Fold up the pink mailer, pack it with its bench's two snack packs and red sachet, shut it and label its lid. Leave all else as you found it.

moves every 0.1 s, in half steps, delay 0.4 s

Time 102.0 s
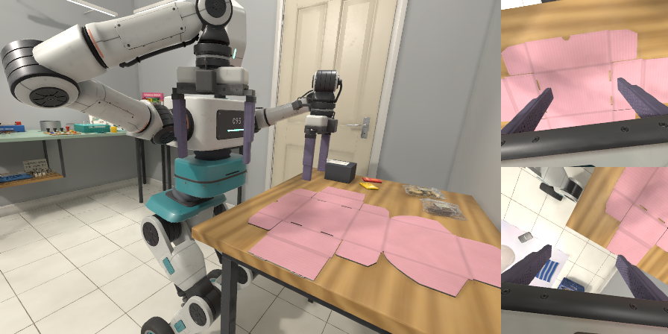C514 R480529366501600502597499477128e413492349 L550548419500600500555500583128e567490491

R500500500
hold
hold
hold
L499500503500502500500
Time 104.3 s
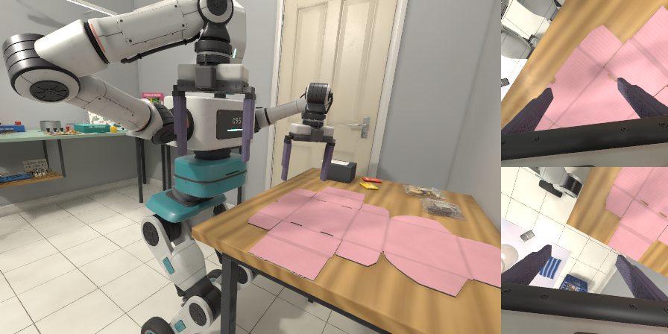C514 R480528365500600500597500475128e413491349 L546557428498600500599502512128e570488500

L491420367447582440500e490482497
L464408375447590436500e491484499
L437408389452594432500e495488498
L422424411457594433500e499498496
L417450434461590438500e504510499
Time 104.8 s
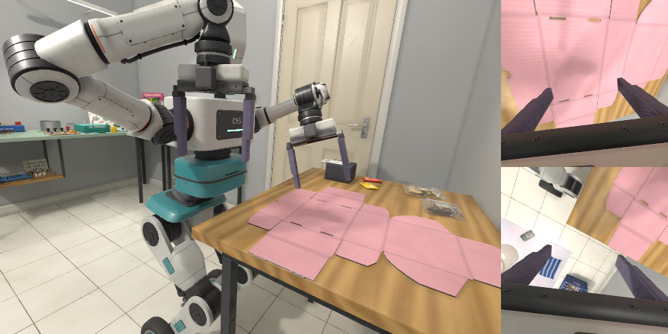C514 R480528365500600500597500475128e413491349 L552548397520584450576454454128e567483500

L423478455465584444500e510524499
L433498473467576448500e517534500
L440510487465572451500e519538500
L442516504462570452500e517540500
L444516516459566455500e515540501
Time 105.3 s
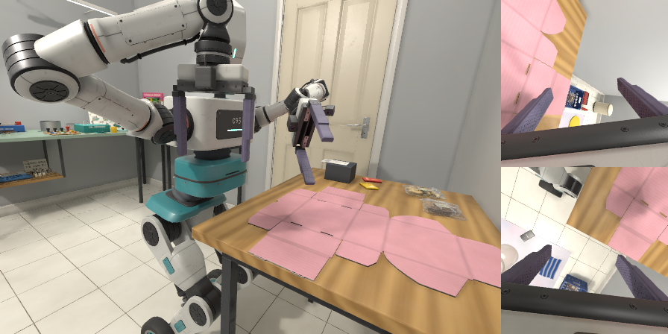C514 R480528365500600500597500475128e413491349 L534529373498548412485413453128e567483498

L444512528455562457500e513536502
L448496540449560459500e511530502
L450476552448562455500e506512506
L454462561448562450500e501494508
L458462568453558445500e495476510
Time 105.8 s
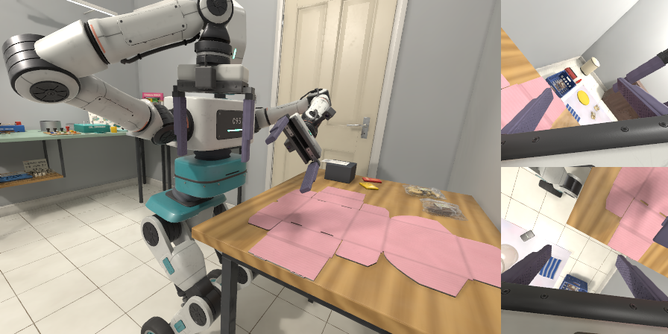C514 R480528365500600500597500475128e413491349 L519532372460529413435424504128e570491498

L469474575455558440500e492468513
L484492580458558436500e490464514
L501510580464556434500e489466512
L517522579470554432500e489466512
L537530574477550434500e489468512
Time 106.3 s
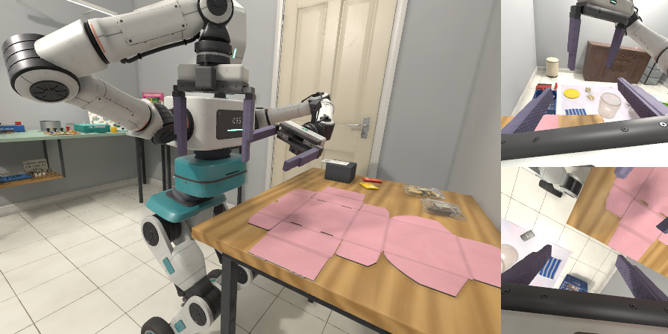C514 R480528365500600500597500475128e413491349 L505525388424522439435483575128e571491501

L554532568484546436500e489470510
L568530561491542438500e486472509
L581524554494538443500e486474509
L586516550498534446500e488474508
L589508547501528449500e489476510
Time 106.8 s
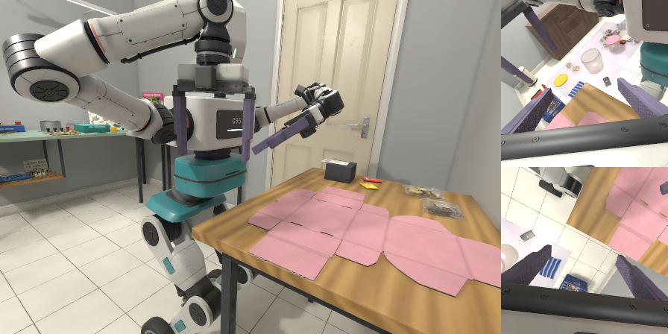C514 R480528365500600500597500475128e413491349 L509530410425558468488535593128e568482506

L589502542504524452500e489478510
L586496539505520456500e490480508
L580488535507516459500e490482508
L573484531506512464500e489484506
L565482528506508470500e491488505
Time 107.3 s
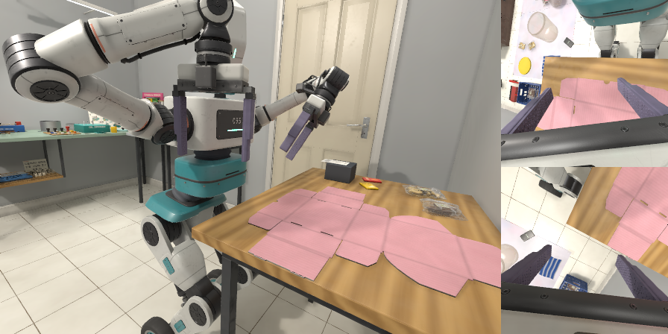C514 R480528365500600500597500475128e413491349 L532535424457589486536531588128e565476509

L556480525508506474500e493488505
L546482522507506478500e494490502
L536486517505504483500e495492504
L526490512504502488500e497496503
L515492507502502493500
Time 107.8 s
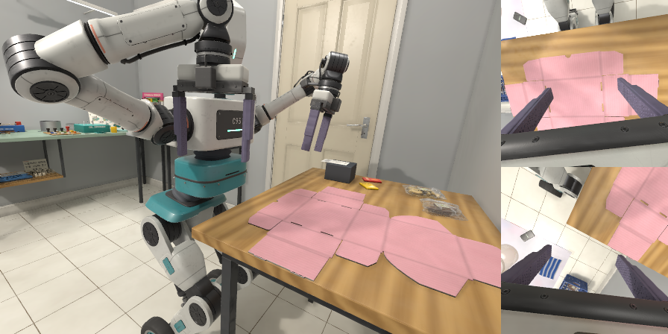C514 R480528365500600500597500475128e413491349 L553531434488599496554510584128e563472511

hold
L503500501499500498500
L500500500
hold
hold
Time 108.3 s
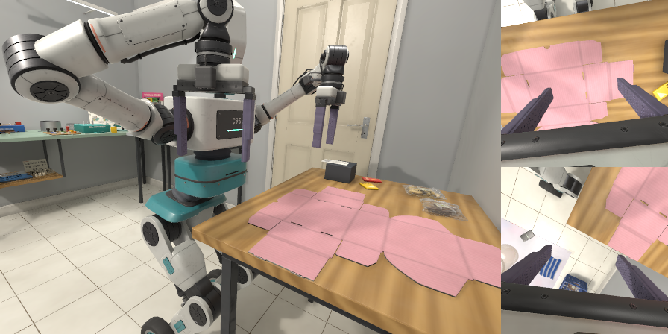C514 R480528365500600500597500475128e413491349 L560528437499600500557501582128e563471512

R511510519500502500500 L504520486
R529526551500508500500 L510548462502500499477
R541538573500510500500 L515568448
R543542580500512500460e546464505 L515576441
R542542583502512499460 L515576441498500501500
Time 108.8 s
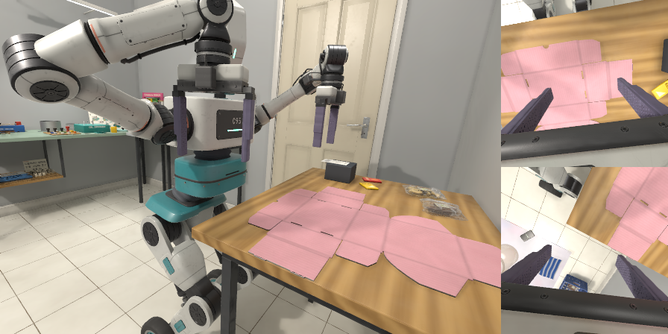C514 R480528365500600500597500475128e413491349 L560528437500600499557500582128e563471512

R545542584502512499460 L515576441
R545544584502510499500 L514578444e498536448
R545544584502510499500 L514578450
R544544582502512499460e581466524 L512572457
R545546578501512497460e580468529 L511568464
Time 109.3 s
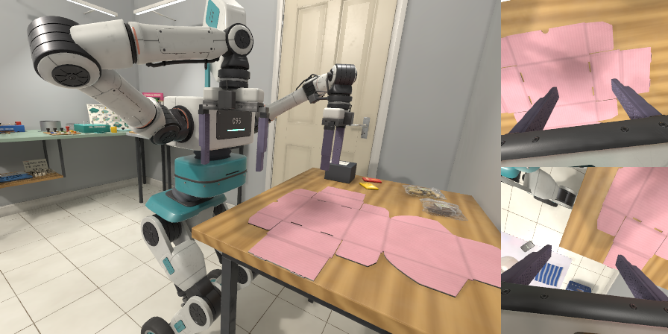C514 R491539386500600499594500465128e429482350 L564547423500600501557500582105e565481496

R541548573501512497460 L507560472
R537554568502512499460 L506550476
R534556560502510499469 L505538483500500500500
R530556553501510497500 L502526493
R525552546501512497500 L500520500
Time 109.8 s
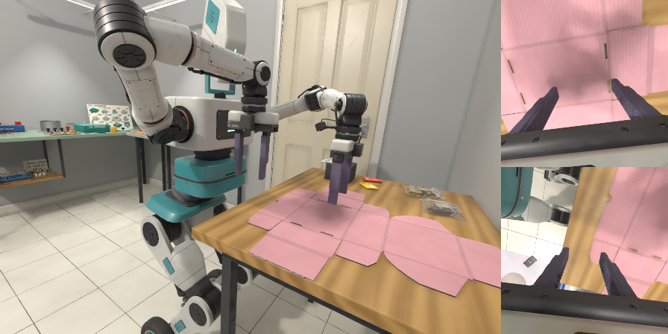C514 R503551408500600499589500455040e452474357 L568567411500600501557500582105e564492484

R524548543502512499500e554502532 L500520500
R518534527502508499500 L500524500
R508516512
hold
hold
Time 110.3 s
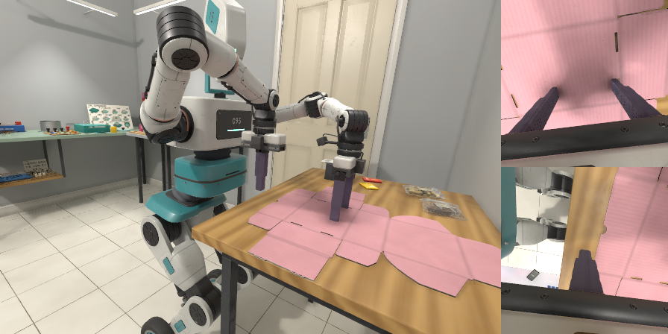C514 R510566423499600500584500445000e471474367 L569574408500600500557500582105e564495481

hold
hold
hold
R505500496
hold
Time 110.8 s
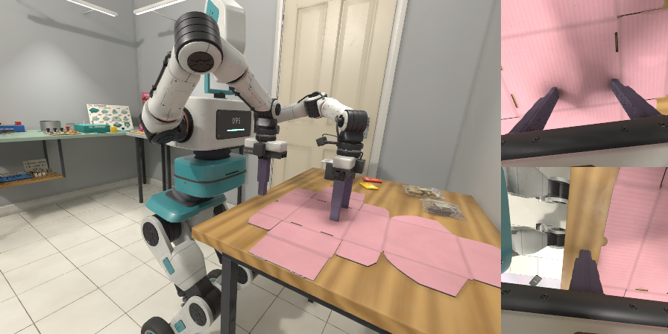C514 R512569426500600500582500443000e473474368 L569574408500600500557500582105e564496481

hold
R501500497
R501500496 L500518500
L498514501
R499502496 L494512494
R498500494 L489512487
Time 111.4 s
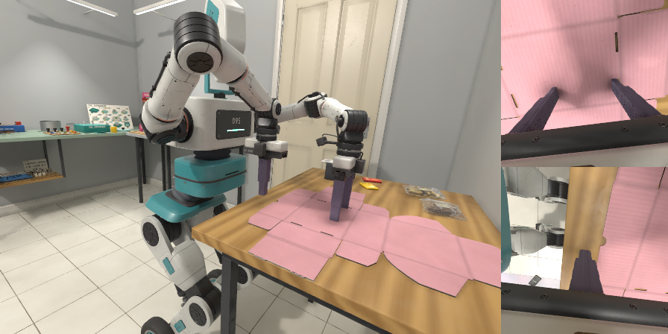C514 R512569426500600500582500443000e472474367 L569574408500600500557500582105e564496481

R498500494 L485512482
R498500494 L486514484
R499502496 L491518493
R499502496 L496524499
hold
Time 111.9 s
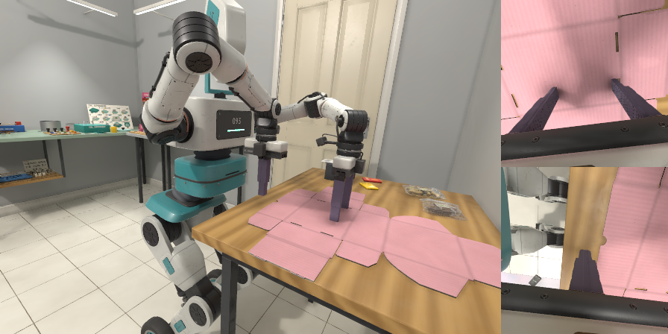C514 R512569425500600500582500443000e472474367 L568574407500600500557500582105e564496481

hold
R501500497 L496524501
hold
R503504497
R511522494
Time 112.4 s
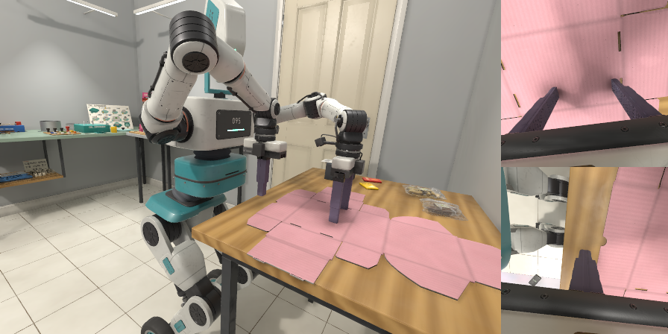C514 R511569424500600500582500443000e471474366 L567574405500600500557500582105e563496479

R516538490
R515534488
R513522489
R517510488
R519504487
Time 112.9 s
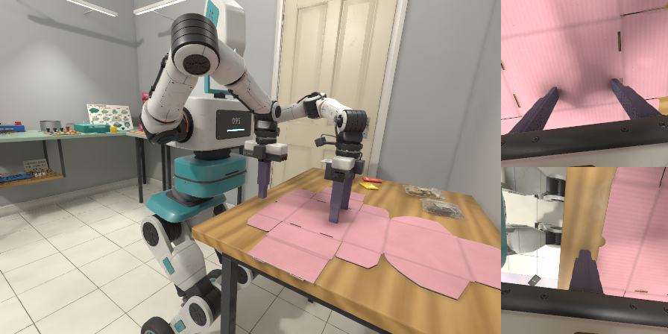C514 R512573423500600500582500443000e473477366 L567574405500600500557500582105e563496479

R515504488
R510502492501500496500
R506492494505500485500
R508480493510502473500
R512470492509502465500
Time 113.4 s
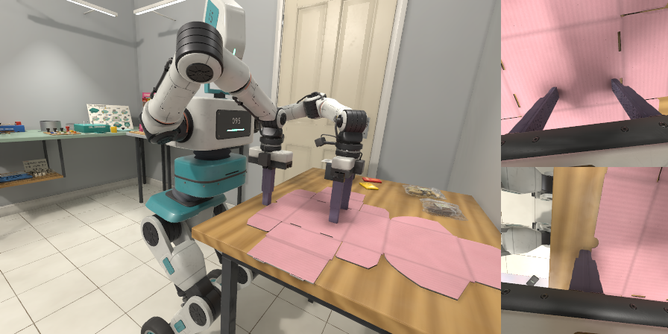C514 R515575421499600500582501443000e474479365 L567574405501600500557500582105e563496479

R514464493506504464500e431482478
R520458491501506466500e442474491
R527454486494506470500
R536454476492506477500
R545460471492504484500
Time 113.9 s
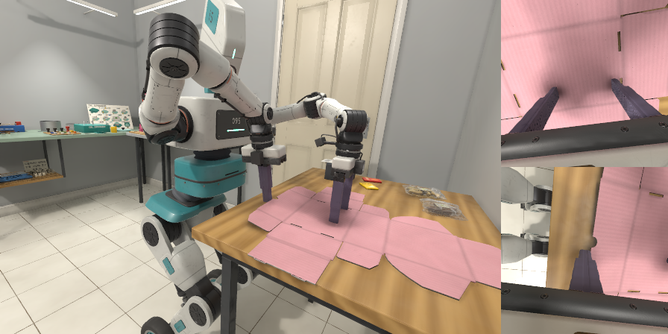C514 R516570420522597507580486442000e460477358 L567574405501600500557500582105e563496479

R555470463496502489500
R561482457500500494500
R562500448501494496500e494522483
R553506445500488494500e486526479
R545512442497484492500
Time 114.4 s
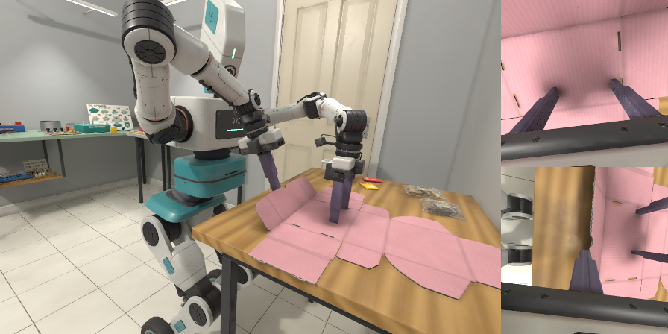C514 R524559415540592502574469440000e453473358 L567574405501600500557500582105e563496479

R541520441494480496500
R532530448492480496500
R526534459492482496500
R514524474495490498500
R503508484496496499500
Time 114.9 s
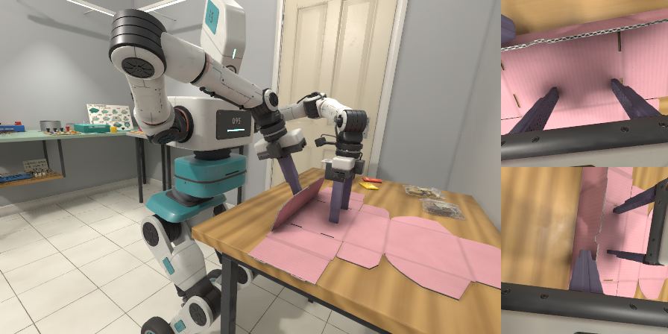C514 R538560402543590507580466450000e451481353 L567574405501600500557500582105e563496479

R481488488491494505500
R456470490484488510500
R437470497481484513500e469468509
R427478496479482514500
R420492490481482517500
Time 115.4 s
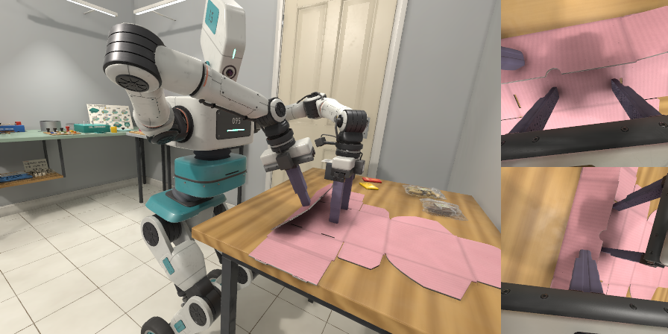C514 R539563397543590507585463462000e450485351 L567574405501600500556500583105e563496479

R417506483483482519500
R428532477483484519500
R446556473483486517500
R466564463481486513500e509508497
R480556456480486509500e509506497
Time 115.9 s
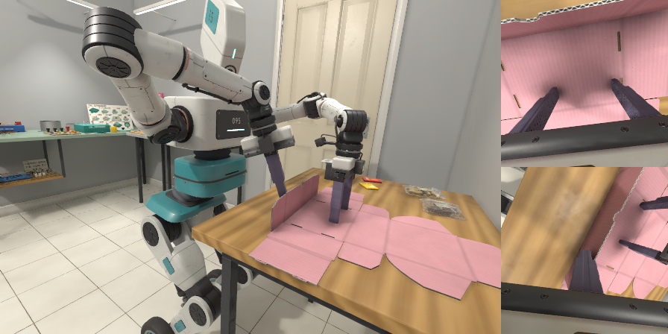C514 R521558395532595498593468480000e442480352 L567574405501600500556500583105e563496479

R495534463485482505500e506506498
R510512473492478503500
R533502467502478499500
R553502458510478499500
R564502466517476500500
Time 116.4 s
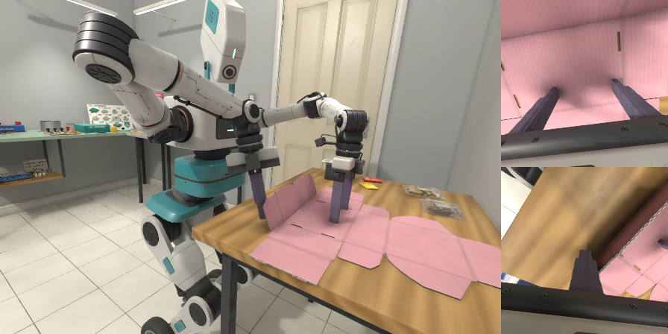C514 R510572385523596485597477501000e440483350 L567574405501600500556500583105e563496479

R569502484518474504500
R567504504517472511500
R562504520515472514500
R556500537519472510500
R543498550520472508500e562512514
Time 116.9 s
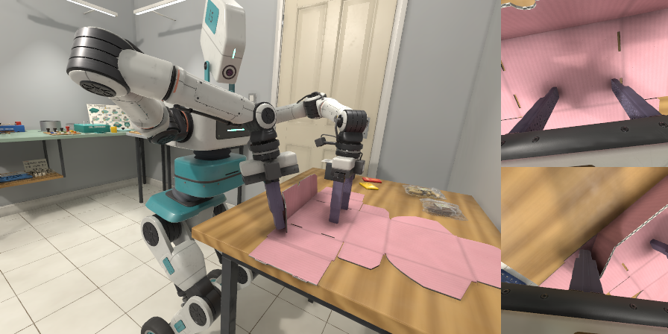C514 R524572378523597500595477521000e442489347 L567574405501600500556500583105e563496479

R527500558517472507500e550506514
R511500562514472504500e535510509
R497500552508472499500
R491502541506474498500
R490502527501476497500
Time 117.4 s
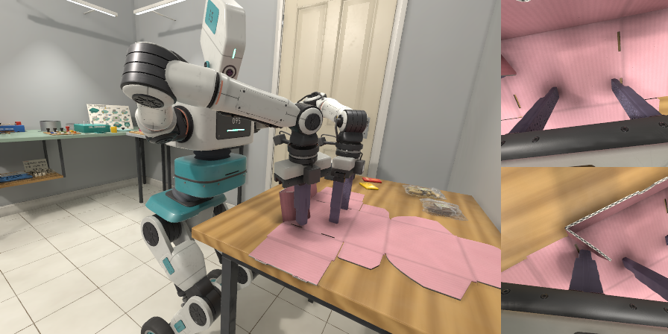C514 R536572389509597521589482542000e460492351 L567574405501600500556500583105e563496479

R493502511499478496500 L497522503
R509498471495482498500 L497510503
R525496432491488499500 L501498502501502502475
R517494411488490502500 L523488494
R500494404488490502500e493496498 L551480482500500500500
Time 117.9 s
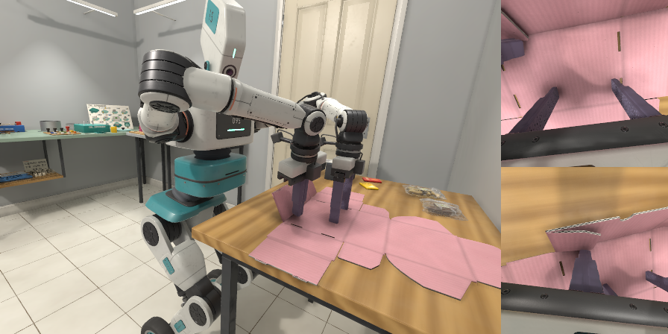C514 R535572398505596526577479560000e463493352 L567574405501600500556500583105e563496479

R497498401487490500500 L567484474
R503500401487490500500 L571492473
R513502406487488500500 L560506479
R521502410487488500500 L543516485
R527504414485490501500 L524520491
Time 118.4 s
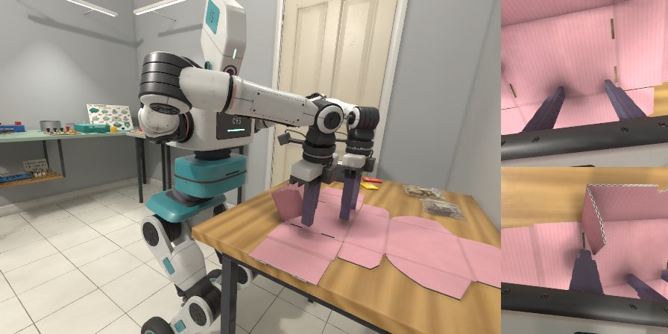C514 R537570376503598517568486572000e462494351 L577571402500600500557500582080e560499474

R532508423485490501500 L509520497
R537516436485490501500 L502520499
R539522450487490500500 L500524500
R528518471
L500526500
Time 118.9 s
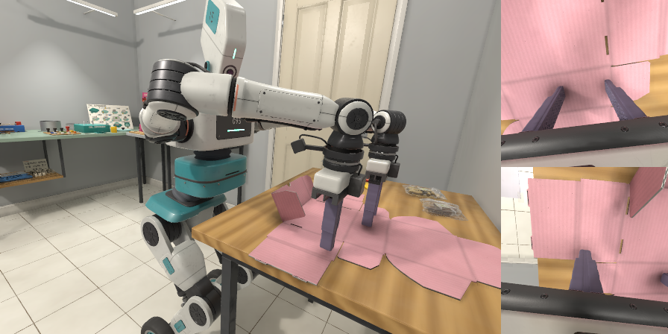C514 R543571351500600506560495580000e468497353 L586574398500600500557500582080e555506466

hold
hold
hold
hold
R502504499
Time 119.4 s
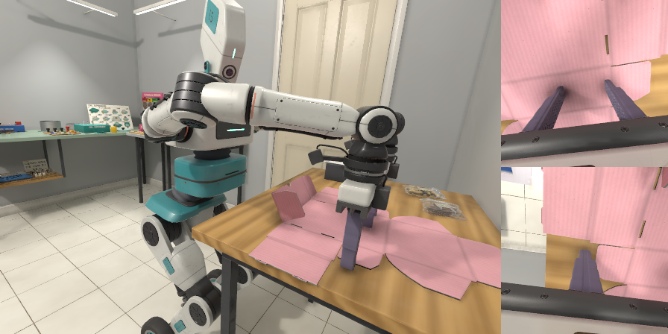C514 R548574345500600501557499582000e475500356 L586574398500600500557500582080e555506466

R504506499
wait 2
R502502499
hold
R504504501500498500500
R511510502
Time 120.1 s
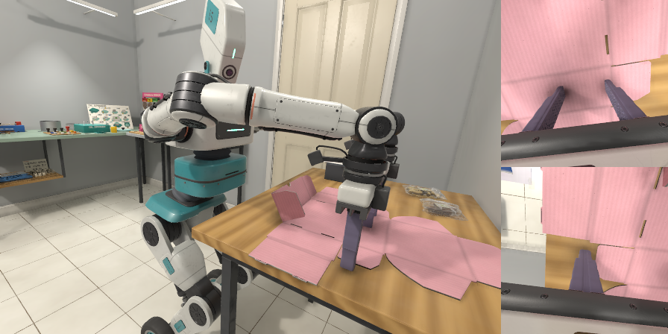C514 R549574345500600500557499582000e475500356 L586574398500600500557500582080e555506466

R515512507501498502500
R515508514e517496513
R514504514
hold
R505500502499500492500
R505490502498500477500
R506480504501500468500
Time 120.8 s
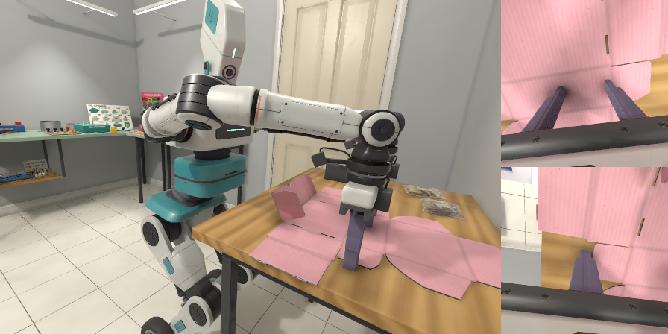C514 R551575347500600500556500583000e478500358 L586574398500600500557500582080e555506466

R509472507506502464500
R510466511512502468500
R514462516517502475500
R520464527515502484500
R528468537
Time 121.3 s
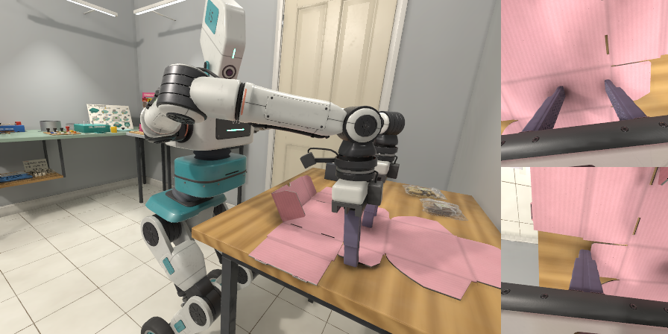C514 R551573347517599500555491583000e463498350 L586574398500600500557500582080e555506466

R534476547
R536490549
R535498545503498503500
R533508544506496506500
R532518542508496510500
